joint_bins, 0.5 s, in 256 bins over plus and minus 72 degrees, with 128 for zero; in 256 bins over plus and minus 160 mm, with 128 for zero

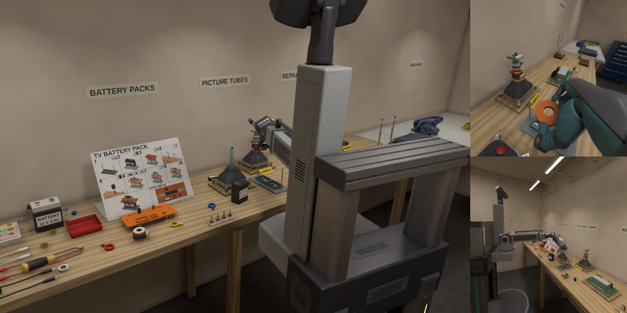R joints 6 95 50 -28 -57 84, 715 -127 1010, 47 14 -87, 30 -95 1, 24, tips 17 17 107, 16 79 106, 7 34 79, -8 30 71, -17 31 63. Torso joints 630. Base. Camera -748 727 1603, 84 -41 -35, -43 -90 2

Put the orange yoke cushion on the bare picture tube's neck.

110 130 143 119 117 144 26 128 128 128 128 128 128 128 128 128 128 128 128 128 128 128 128 128 128 128
